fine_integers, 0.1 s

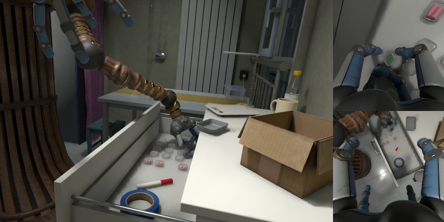R 669 -145 1093, 4 56 -83, 67 -63 -39, 195, tips 0 -110 179, 109 0 179, 0 109 179, -109 0 179. L 749 379 618, 59 2 -81, 3 -100 0, 59, tips 0 39 178, 40 0 179, 0 -40 179, 26 0 113. Camera 1179 -526 1078, -54 80 -26, 82 57 7
66939,-14518,109274,-24203,-9087,-3299,19540,0,-10956,17894,10936,2,17900,1,10936,17900,-10936,2,17900,74889,37894,61833,-29734,-502,-9706,5857,0,3861,17830,3997,-3,17923,-3,-3956,17887,2562,-1,11314

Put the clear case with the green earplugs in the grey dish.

66939,-14529,109264,-24216,-9088,-3312,19540,0,-10956,17894,10935,2,17900,1,10935,17900,-10935,2,17900,74847,37894,62025,-29736,-497,-9703,5855,0,3838,17779,3969,-3,17925,0,-3995,17904,2565,-1,11396
